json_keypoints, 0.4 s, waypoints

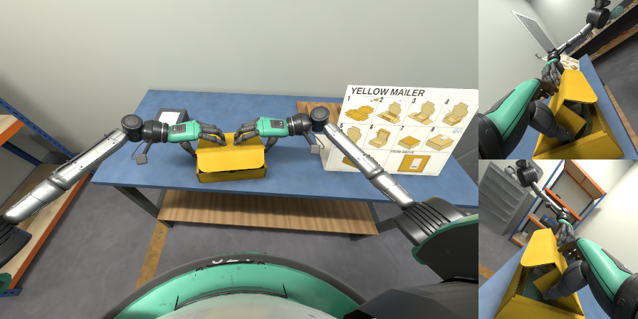R 459 -74 120, 5 53 -84, 7 84 54, 88, tips 15 -5 124, 21 99 125, 4 97 125, -13 93 122, -28 94 107. L 462 59 118, 4 -53 -84, -7 84 -54, 90, tips 16 6 124, 21 -100 125, 4 -100 125, -13 -100 122, -28 -99 105. Base. Head -5 52. Camera 99 -6 564, 57 -5 -82, -8 -100 0
{"right": {"points": [452.6, -138.3, 220.9, 455.2, -119.5, 90.8, 463.2, -29.0, 148.6], "thumb": [14.8, -4.6, 124.3], "index": [20.5, 98.7, 125.5], "middle": [3.7, 97.4, 125.4], "ring": [-12.7, 93.5, 121.5], "little": [-27.7, 94.3, 107.3]}, "left": {"points": [456.7, 123.5, 219.5, 457.9, 105.9, 88.6, 465.3, 13.0, 147.7], "thumb": [15.8, 5.6, 124.0], "index": [21.1, -99.7, 125.4], "middle": [3.8, -99.7, 125.1], "ring": [-12.8, -99.6, 121.7], "little": [-27.8, -99.4, 105.0]}, "base": [0.0, 0.0, 0.000], "head": [-0.083, 0.900]}

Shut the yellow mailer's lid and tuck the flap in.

{"right": {"points": [458.8, -148.0, 219.0, 461.4, -133.7, 88.5, 472.2, -42.3, 142.3], "thumb": [16.2, -3.6, 124.6], "index": [20.9, 98.6, 125.6], "middle": [3.7, 97.6, 125.4], "ring": [-12.8, 93.3, 121.5], "little": [-27.8, 94.3, 107.5]}, "left": {"points": [439.7, 142.5, 248.6, 441.1, 126.3, 119.7, 456.2, 41.2, 169.0], "thumb": [14.6, 2.4, 124.5], "index": [21.0, -94.5, 125.5], "middle": [3.9, -94.8, 125.1], "ring": [-12.7, -90.8, 121.7], "little": [-27.7, -92.0, 108.5]}, "base": [0.0, -0.1, 0.000]}
